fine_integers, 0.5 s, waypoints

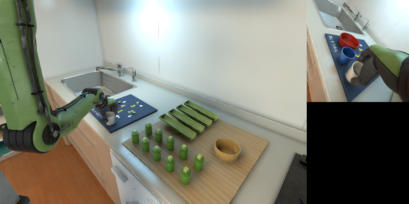R 410 -156 64, 13 1 -99, 99 -1 13, 45, tips 15 15 124, 21 75 126, 4 76 126, -13 69 122. Base. Camera -264 -505 532, 87 14 -48, 15 -99 -3
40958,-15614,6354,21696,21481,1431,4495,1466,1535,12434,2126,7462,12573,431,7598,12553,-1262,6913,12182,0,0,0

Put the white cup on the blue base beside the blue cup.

40898,-15624,5379,21692,21492,1423,2987,1604,3338,12131,1955,6384,12309,389,6836,12323,-1263,6900,12180,-1,0,6
